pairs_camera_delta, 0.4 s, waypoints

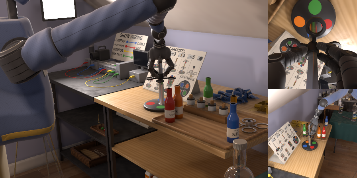R 143 -83 1996, 8 74 66, -99 2 11, 22, tips 0 -23 176, 15 20 177, -15 24 178. Base. Camera 663, -6 -96 -27

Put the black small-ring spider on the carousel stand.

position x=+1 y=+29 z=+7 rotation rx=+0.1 ry=+0.0 rz=-0.1 grip=-15 thumb thumb_x=+0 thumb_y=+6 thumb_z=-2 index index_x=+0 index_y=-2 index_z=+0 middle middle_x=+0 middle_y=-7 middle_z=-2 | base forward=+0 left=+0 turn_left=+0.0
